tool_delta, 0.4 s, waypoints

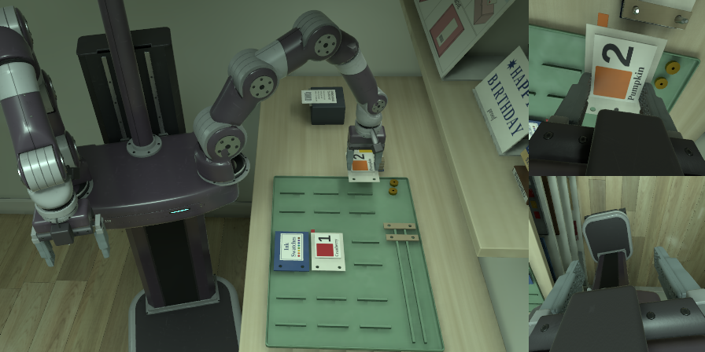R -383 814 654, 0 100 0, -98 0 -18, 94. L 251 1026 1127, 0 100 0, 100 0 -4, 65. Base. Camera 1122, -2 69 73, 100 3 0

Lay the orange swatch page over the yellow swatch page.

R499499500 L607504503500500499497 B500500500
